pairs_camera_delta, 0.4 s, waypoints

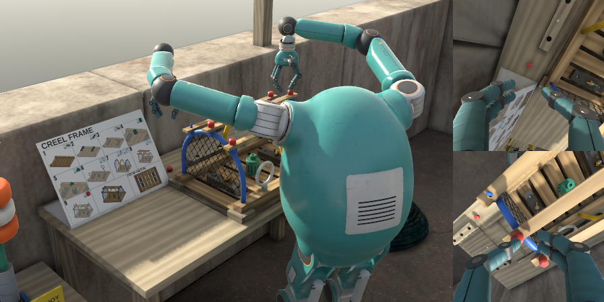R 232 -250 1964, 2 89 45, -97 12 -19, 26, tips 0 -21 144, 12 22 147, -12 22 146. L -227 -139 1901, -1 90 44, 93 18 -33, 42, tips 0 30 146, 12 -29 147, -12 -29 147. Base. Camera 955, 0 -90 -44

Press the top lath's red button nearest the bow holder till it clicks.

R: position x=-1 y=-4 z=-1 rotation rx=-0.4 ry=-0.6 rz=+0.8 grip=+7 thumb thumb_x=+0 thumb_y=-6 thumb_z=+4 index index_x=+0 index_y=+1 index_z=+0 middle middle_x=+0 middle_y=+1 middle_z=+0 | L: position x=-1 y=-3 z=+0 rotation rx=+0.2 ry=+0.0 rz=+0.0 thumb thumb_x=+0 thumb_y=+0 thumb_z=+0 index index_x=+0 index_y=+0 index_z=+0 middle middle_x=+0 middle_y=+0 middle_z=+0 | base forward=+0 left=+0 turn_left=+0.0
